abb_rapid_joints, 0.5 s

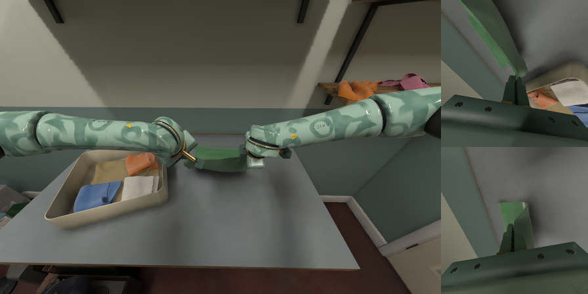R joints 114 26 -119 110 -144 75 164, 554 -104 182, 60 0 -80, -80 -3 -60, 3. L joints 105 35 -105 115 80 -87 156, 539 126 197, 59 -1 -81, -54 74 -41, 3. Torso joints 334. Base. Head 0 40. Camera 153 0 560, 77 0 -64, 0 -100 0
T_ROB_R: MoveAbsJ [114.0,26.0,-118.8,110.1,-144.1,75.3,164.0], vmax, fine, tool0;
T_ROB_R: g_MoveTo 2.8;
T_ROB_L: MoveAbsJ [105.0,35.4,-104.7,115.4,80.1,-87.3,156.4], vmax, fine, tool0;
T_ROB_L: g_MoveTo 2.6;
Set_torso [334.0];
Set_base [0.0,0.0,0.0];
Set_head [0.1,40.0];

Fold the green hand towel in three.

T_ROB_R: MoveAbsJ [106.6,27.4,-118.3,117.1,-148.4,80.2,167.1], vmax, fine, tool0;
T_ROB_R: g_MoveTo 0.3;
T_ROB_L: MoveAbsJ [101.3,35.8,-109.9,123.0,79.1,-88.1,162.0], vmax, fine, tool0;
T_ROB_L: g_MoveTo 1.0;
Set_torso [332.9];
